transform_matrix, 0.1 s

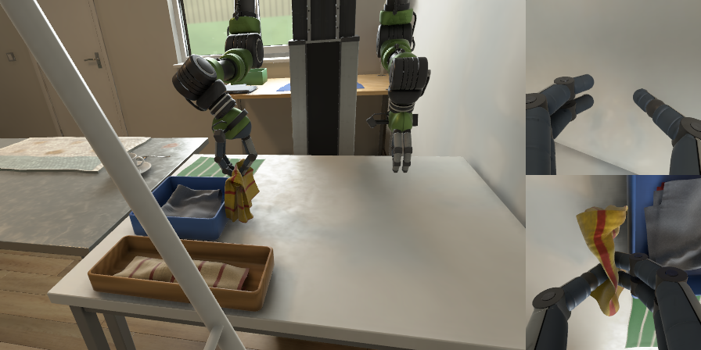R 512 -188 128, 0 0 -100, 1 -100 0, 0, tips 0 -11 145, 12 6 146, -12 7 146. L 362 210 82, 30 0 -95, -95 0 -30, 41, tips 0 30 145, 12 -28 147, -12 -28 146. Base. Camera 1213 40 451, -88 -21 -42, -19 98 -7
right matrix: 1.000 0.015 -0.002 0.512 0.015 -1.000 0.001 -0.188 -0.002 -0.001 -1.000 0.128; gripper: 0.000; thumb: 0.000 -0.011 0.145; index: 0.012 0.006 0.146; middle: -0.012 0.007 0.146
left matrix: 0.003 -0.953 0.303 0.362 -1.000 -0.003 0.003 0.210 -0.002 -0.303 -0.953 0.082; gripper: 0.041; thumb: 0.000 0.030 0.145; index: 0.012 -0.028 0.147; middle: -0.012 -0.028 0.146
base: 0.000 0.000 0.000

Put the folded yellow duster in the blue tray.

right matrix: 1.000 0.014 -0.002 0.514 0.014 -1.000 -0.002 -0.221 -0.002 0.002 -1.000 0.121; thumb: 0.000 0.014 0.131; index: 0.012 -0.012 0.136; middle: -0.012 -0.013 0.136
